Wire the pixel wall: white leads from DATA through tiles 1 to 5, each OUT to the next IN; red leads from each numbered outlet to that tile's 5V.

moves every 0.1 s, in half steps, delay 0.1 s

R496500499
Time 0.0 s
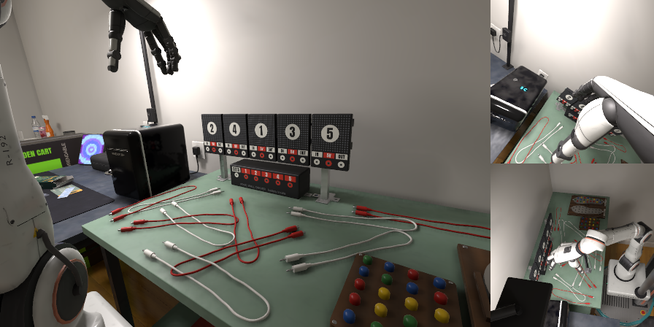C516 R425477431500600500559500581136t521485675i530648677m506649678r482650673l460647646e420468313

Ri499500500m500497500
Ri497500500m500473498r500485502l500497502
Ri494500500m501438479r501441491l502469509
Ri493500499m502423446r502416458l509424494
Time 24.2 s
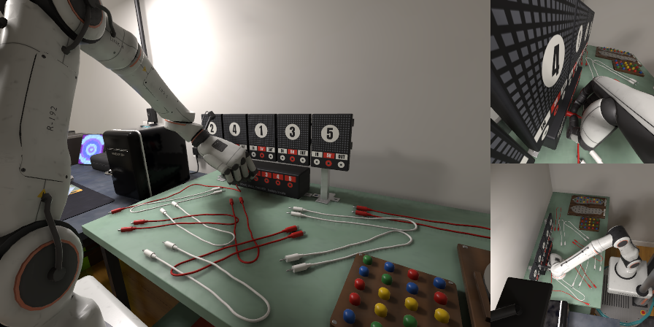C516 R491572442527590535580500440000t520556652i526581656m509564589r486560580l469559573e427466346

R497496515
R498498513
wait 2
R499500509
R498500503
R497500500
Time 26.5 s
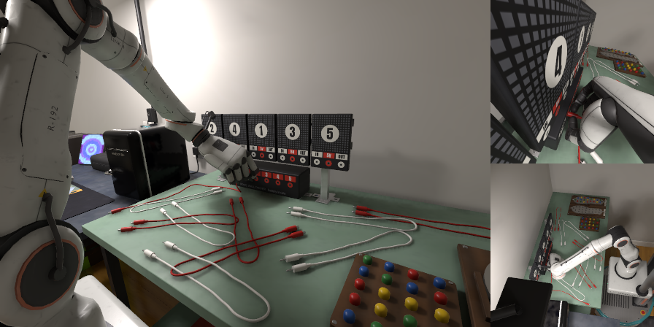C516 R491571443526590536581500441002t521551653i526584656m509564589r486560580l469559573e428466346

Rt501499501i500501500m500498507r500500504l501497503
Rt502498501i500500501m500499508r500498505l501496505
Rt503498501m500500508r500497510l501498508
Rt502498501m500500508r500499506l500499505
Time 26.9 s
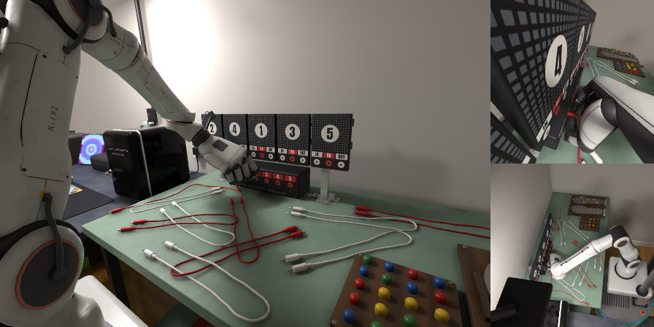C516 R491572443526590536581500441004t522549654i525586656m509562595r486560583l469556575e428466346

Rm500499507r500500505
R497498498r500500503l501500502
R493494495m500500503r500500503l501500502
R488490489r500500503l501500503
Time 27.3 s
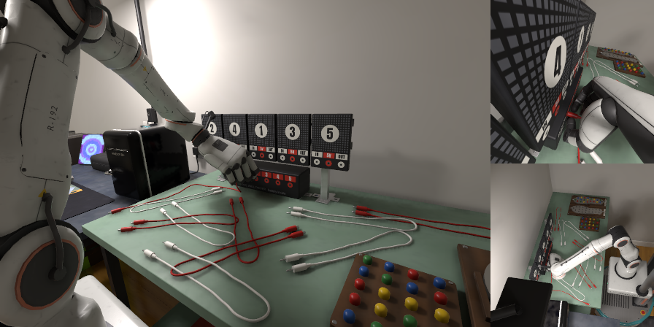C516 R491571442526590536581500441005t524547655i525586657m509562604r486558591l470555581e428466346

R482484480r500499502
R473478466l500500502
R463478452
R463476442503496500500
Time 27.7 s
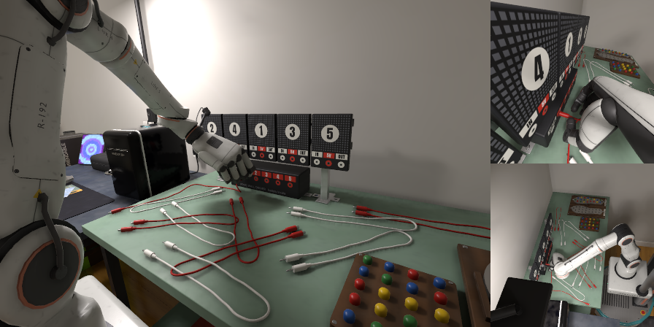C516 R487567437526590536581500441006t524547655i525586657m509562605r486557594l470555584e426463340

R473472439506488495500
R492476443511476491500
R511486447514464488500
R519508450513462489500
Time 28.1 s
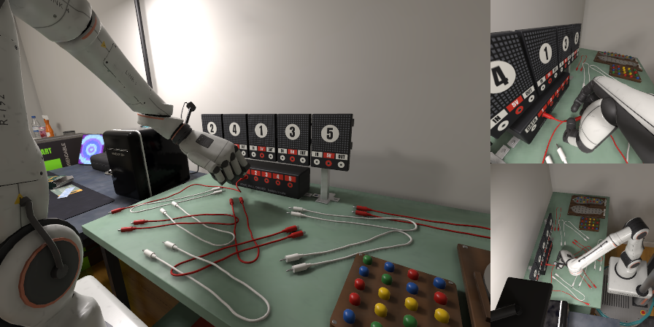C516 R483562426526586543586500449006t524547655i525586657m509562605r486557594l469555584e423458321

R518536451508462496500
R512550462503470500500
R505546472500482503500
R500530483499490502500
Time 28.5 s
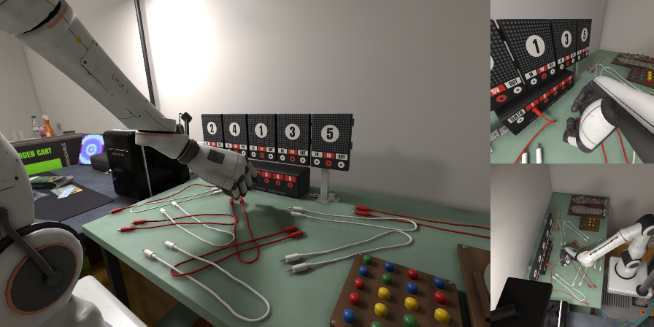C516 R487568417515582555597499475006t524547655i525586657m509562605r486557594l469555584e420457305

hold
hold
hold
hold
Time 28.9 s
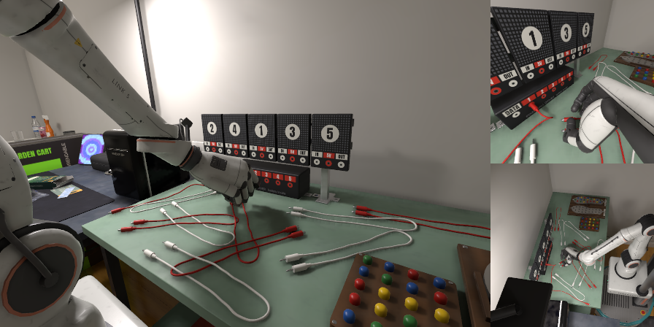C516 R487571414511583555598500480006t524547655i525586657m509562605r486557594l469555584e420457304

hold
hold
R500500500
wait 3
R504510501
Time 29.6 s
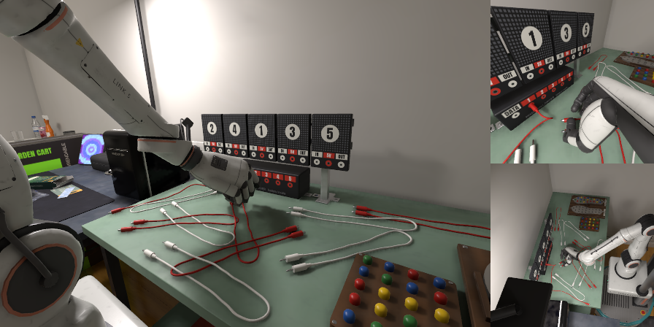C516 R487571415512583555598500479006t524547655i525586657m509562605r486557594l469555584e420457304

R510520503
R511528505
R507528507
R507522505501504498500
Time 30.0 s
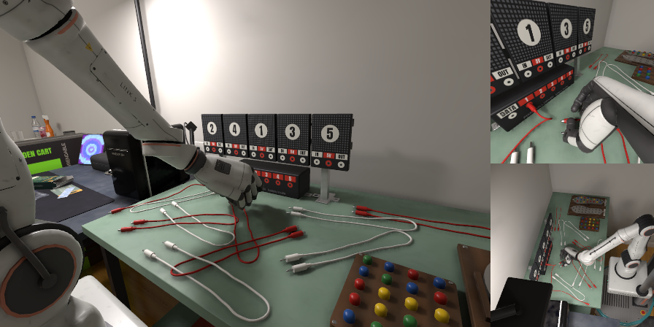C516 R489574415511583555598500479006t524547655i525586657m509562605r486557594l469555584e421457308

R510516503501506498500
R517512497500510500500
R522508494500514500500
R524508490498514499500
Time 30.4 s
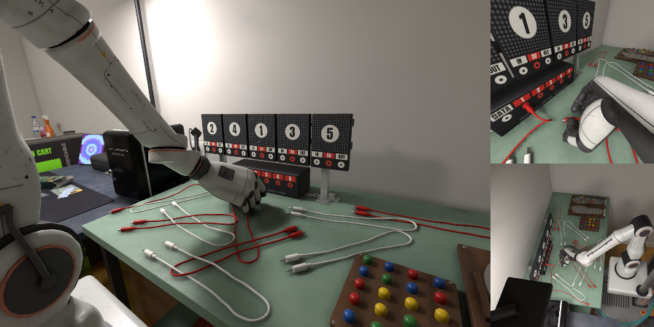C516 R492579416514583555597500475006t525547655i525586657m509562605r486557594l469555584e423457314

R521508491498514499500
R517508493498512499500
R512508494500508497500
R506508495500504497500
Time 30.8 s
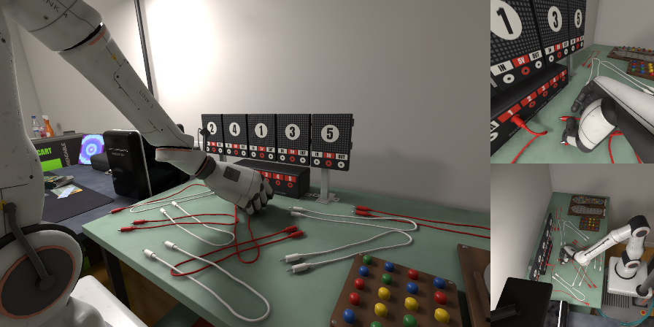C516 R498580414518583553594501466006t526547655i525586657m509562605r486557594l469555584e425458317

R500506497
Rt497500500
Rt496500499
hold
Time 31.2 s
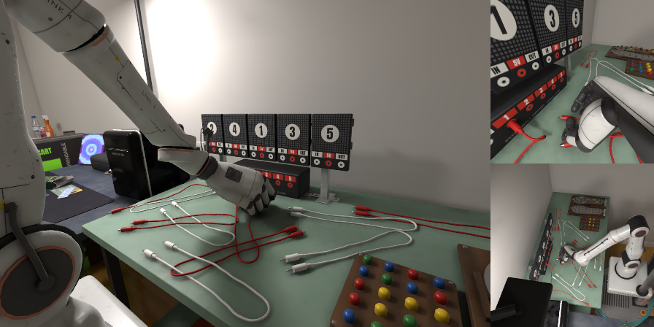C516 R499580414519583553593501464006t526547655i525586657m509562605r486557594l469555584e425458318

Rt496497500i500502500
R497502500t496496500
R498500503
R500500507t496497500
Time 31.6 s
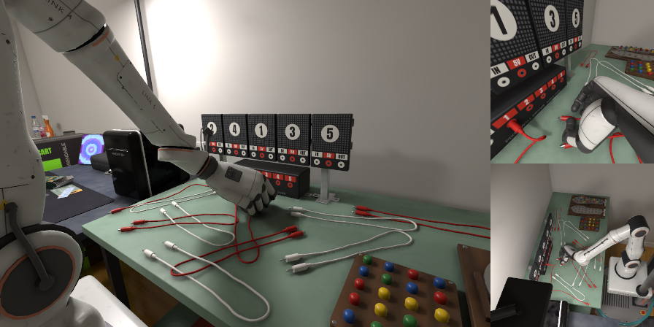C516 R499580414519583553593501464008t525546654i525588657m509562605r486557594l469555584e425458318

R500502510t497498501
R498504506t499499501
R497506500
hold
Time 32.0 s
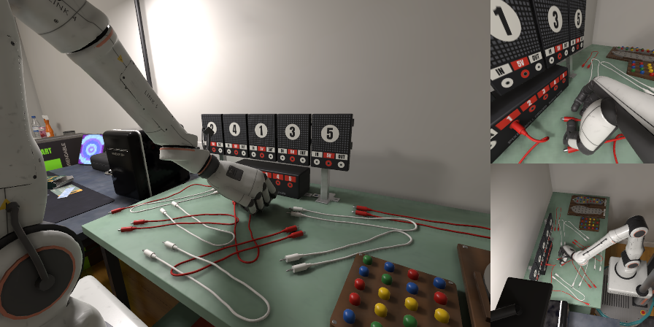C516 R500579416520583552593501464010t522544654i525588657m509562605r486557594l470555584e425458319

R497502500t502501500
hold
Rt502501500
Rt501504500i500497500
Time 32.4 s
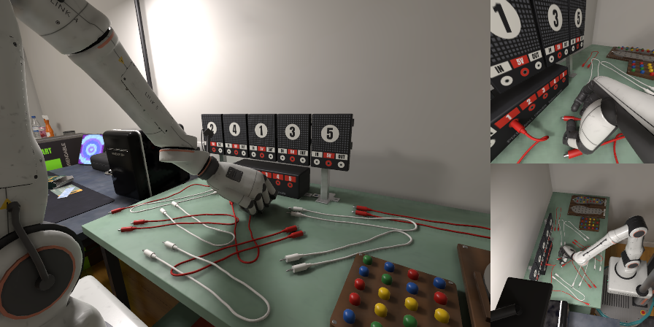C516 R499580415520583552593500464010t523544655i525588657m509562605r486557594l469555584e426458320

Rt501505500i500495500
Ri500495500
Rt500503500i500495500
Rt500503500i501495500
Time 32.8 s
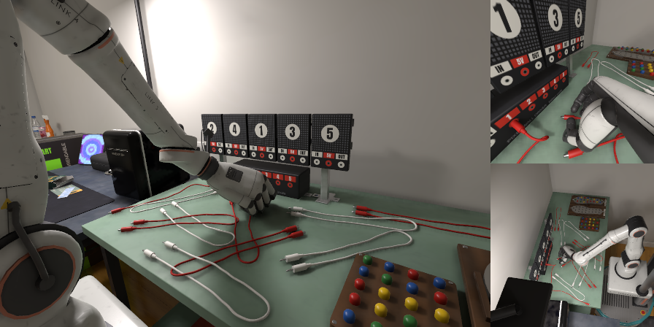C516 R499580416520583552593500464004t525548655i525584657m509562605r486557594l469555584e426458320

Rt500503500i501495500
Rt500504500i501495500
Rt500504500i500495500
Rt500502499i500498499
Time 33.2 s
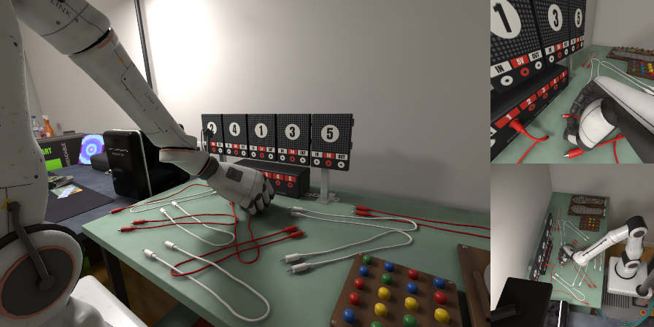C516 R499580416520583552593500464000t525551655i526579657m509562605r486557594l469555584e426458320

Rt501504497i501495497m500500497r500500497l501501498
Rt501507495i502493495m500499495r500500496l501501496
Rt501508496i502492496r500500496
Rt500509496i501492496m500500495r500500496l501501496
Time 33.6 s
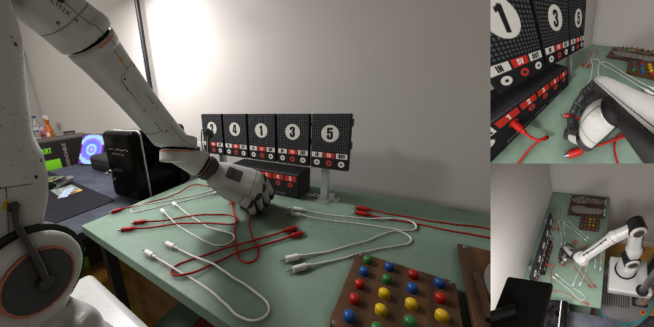C516 R500580415520583552593500464000t525552655i527578657m509562602r486557591l470556582e426458320

Rm500500496r500500496l501501497
Rt500506497i500494497m500500496r500501496l501501497
Rt500504498i500496498m500500496r500501496l500501497
Rm500500496r499501496l500500497
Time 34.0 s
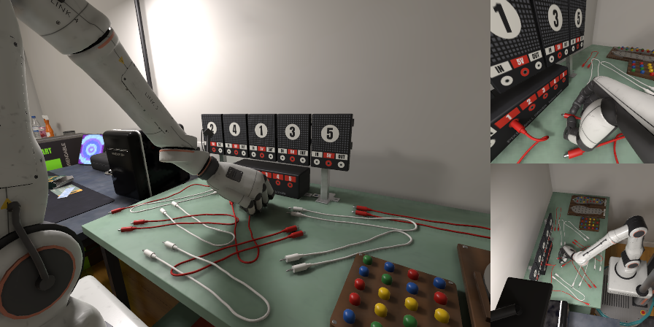C516 R500580416520583552593500464000t525552655i526578657m509562597r486557586l470557578e426458320

Ri501496498l500500498
Rt500503499i500499499m500500502r500500501l501499501
Rt500499500i500504500m500498505r500498504l500500504
Rt500497500i499507500m499500510r500499509l500499505
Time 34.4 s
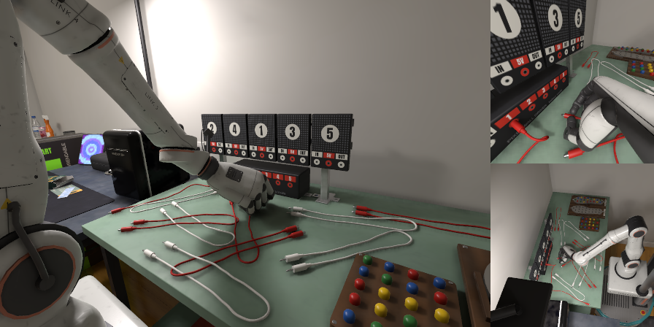C516 R500580416520583552593500464000t524552655i526578657m509562593r486558583l470558575e426458320

Rl500499503
Rr500501505l500500502
Rm500501503r500500503l500500502
Rm500501503r500500502l500500502
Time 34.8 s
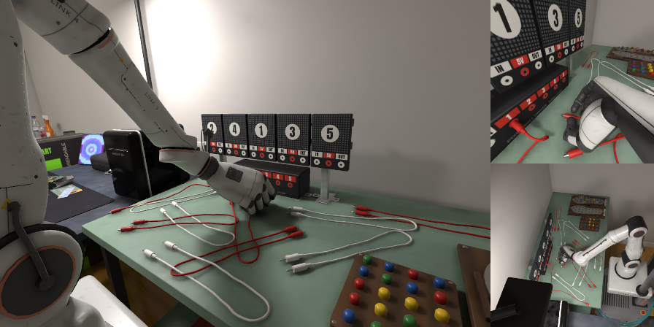C516 R500580416520583552593500464003t524549655i525585657m509561603r486557592l469557580e426458320

Rl500500502
R499498502l501500502
R500498503
R500500503l501499501
R500502503l500499501
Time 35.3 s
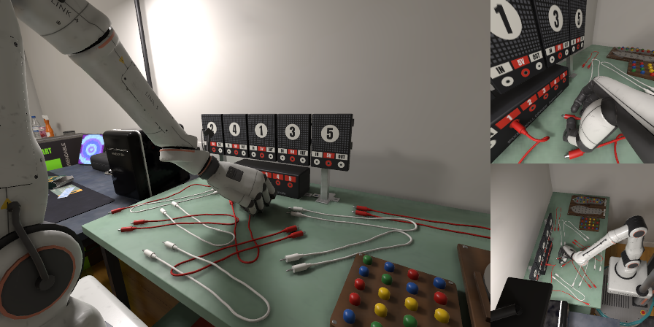C516 R500580416520583552593500464004t524549655i525585657m509562605r486557594l470557583e426458320

R499502502
R497504500
hold
hold
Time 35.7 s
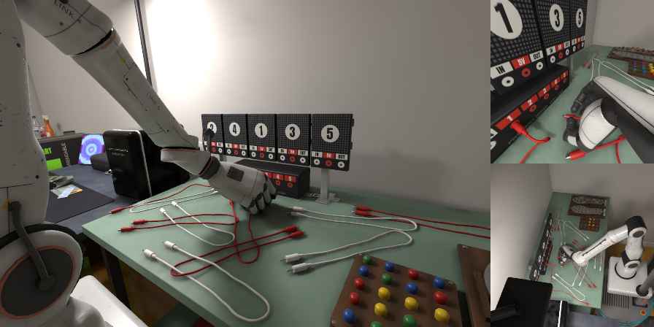C516 R500580416520583552593500464004t524549655i525585657m509562605r486557594l469556584e426458321

Ri500499500
Rt500505500i501495500
hold
Ri501495500
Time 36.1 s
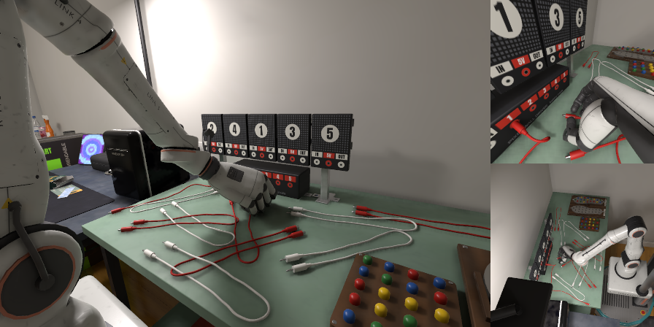C516 R500581416520583552593500464000t525551655i526583657m509562605r486557594l469556584e426458321

Rt499503500i500494500
Rt500500499i500497498m500500499r500501499
Rt500504497i500495496m500500496r500501496l501500497
Rt501507496i501493495m500499495r500500496l501501496
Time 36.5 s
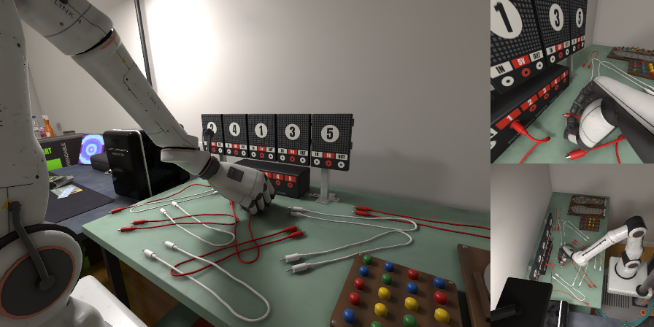C516 R500581416520583552593500464000t525552655i526580657m509562605r486557593l469556584e426458321

Rt501507497i501495497m500500495r500500496
R498500499t500504499i500496499m500500495r500500496l501501496
Rt500503499i500497499m500500496r500500496
Rm500500496r500501496l501501497
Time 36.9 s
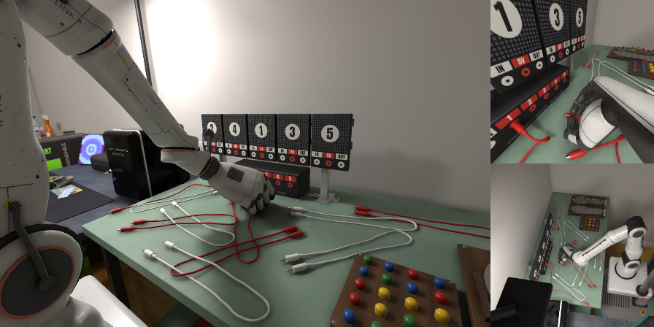C516 R500581416520583552593500464000t525552654i526579656m509562598r486557588l470557579e426458321

Rt500504499m500500496r500501496l500501497
Rm500500496r499501496l500501497
R497498500t500506497i501494497m500501496l500501497
R497496500t500507497i501493497m500501497r499501497l500501497
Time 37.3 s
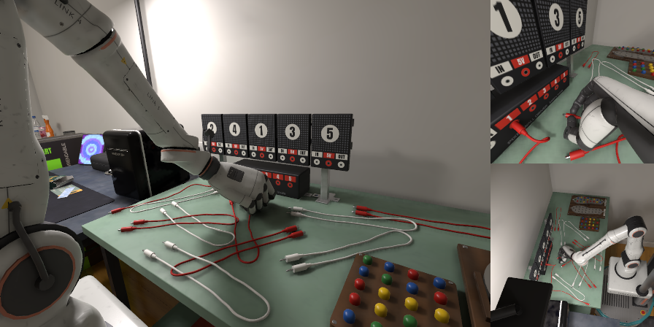C516 R500581416520583552593500464000t525552655i526579656m509562594r486558584l470558576e426458321

R497488500t501507497m500501497r500502498l500501498
R496480499m500501498r500502498
R496470499500502500500r500502499l500500499
R494460501r499502499
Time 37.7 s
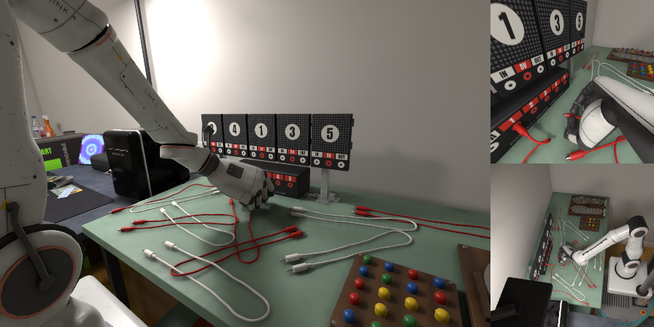C516 R500577416520583552593500464000t524553655i526578656m509564590r486560580l469559573e425458319

R488458503498510506500
R473462507496520512500
R459474513494526523500t501508496i501493496
R450488516491530530500t501510495i502491495
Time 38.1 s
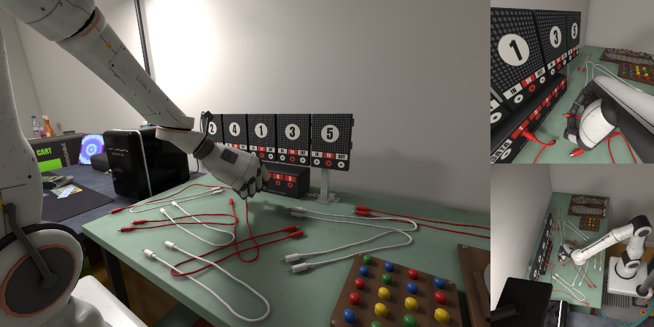C516 R496569417521585549589505454000t524553655i526578656m509564590r485561580l469559572e423457315

R460502525493526530500t501512494i502489494
R480512538495518524500t502513494i503488494
R507514545497510515500t502515493i503487493
R525512547t502516492i503485491m500500499
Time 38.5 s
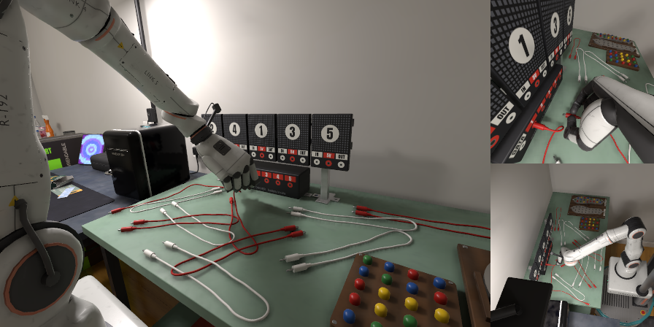C516 R490569423512590542577518439000t525553655i527578657m509564590r485561580l469559572e425458323

R525508540
R517504524t502516492i501484491
R508500513
Rt502512494i502488493r500501499
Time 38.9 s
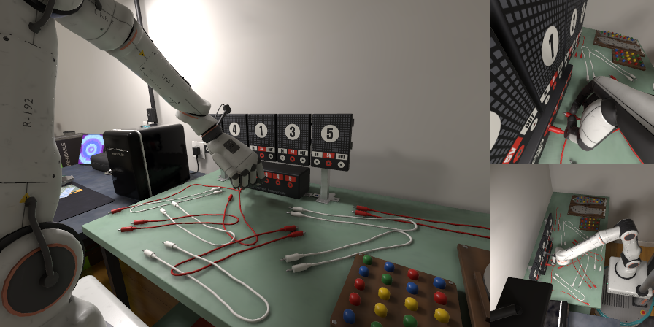C516 R495571430511590541576519438000t524554655i526578657m509564589r485561580l469559572e429461332

Rt502507497i502492496m500501499l500501499
R498500499
Rm500501500l501500500
Rm500500501
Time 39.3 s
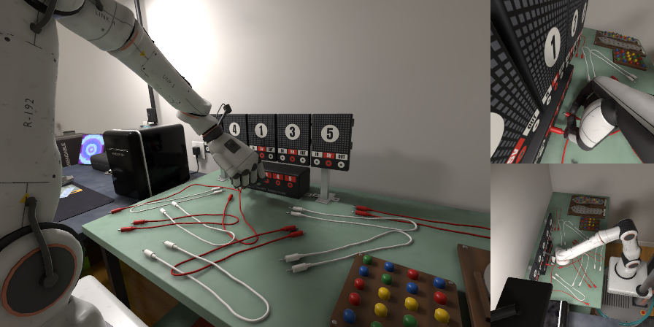C516 R496571431511590542577519439000t525553655i527578657m509565588r485562579l468560572e429461333

hold
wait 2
R500500503498500499500
R503502507497500498500
R506504509497498498500
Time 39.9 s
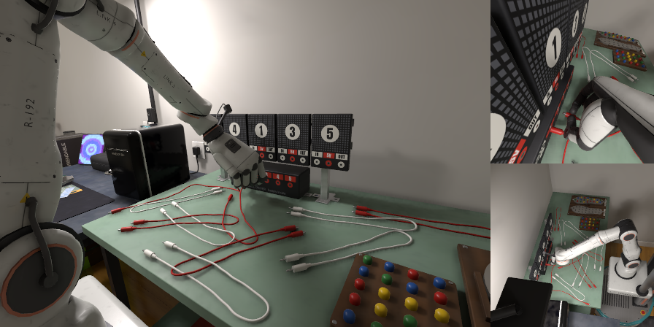C516 R496571431512590541577518439000t525553655i527578657m509565589r486562579l469560572e429461333

R507502510497498498500
R506500509
R503500507500500497500
R499496504
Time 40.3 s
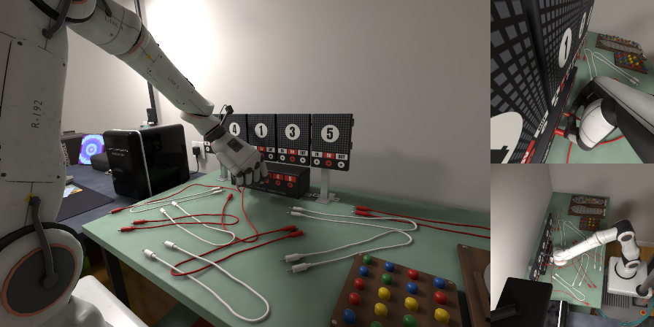C516 R498571433512591539578516439000t525553655i527578657m509565589r486562579l469560572e430462336

R498494503
Rt501508496
R499500502t501510495i501490494
R500502503t502512494i502488493
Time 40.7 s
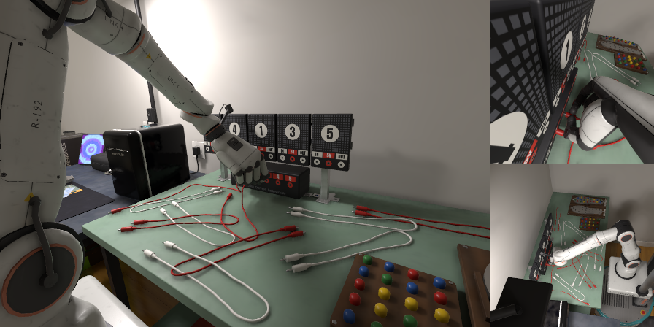C516 R498570433513591539578515439000t525553655i527578657m509565589r486562579l469560572e430462336

Rt502513493i502487492
R500502503t503515492i503485491
Rt503516491i503484490
Rt504516492
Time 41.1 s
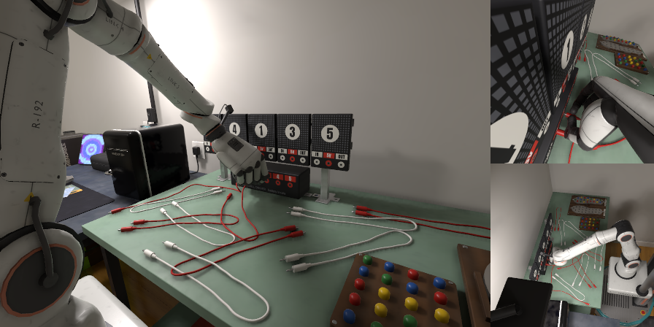C516 R498571434513591540578515439000t524553655i526578657m509565589r486562579l469560572e430462337

hold
hold
R500500503t504517491i504483489
Rt504518491
